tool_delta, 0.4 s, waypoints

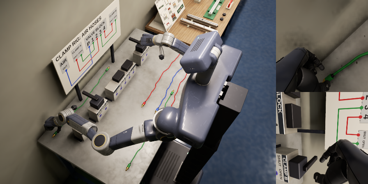R 75 1100 1159, -1 71 71, -100 0 -2, 15, tips 15 25 125, 15 68 125, 6 43 74, -10 40 66, -21 39 59. L -475 1320 633, -12 97 -23, 89 0 -45, 16, tips 15 -25 124, 16 -68 125, 6 -43 75, -10 -40 67, -21 -39 59. Base. Camera 1357, 2 82 57, 100 -2 0

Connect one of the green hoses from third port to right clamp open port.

R500501500500500500501t500500500i500500500m500500500r500500500l500500499 L500500525501500504494t500493499i500505499m500500498r500500498l500500499 B500500500
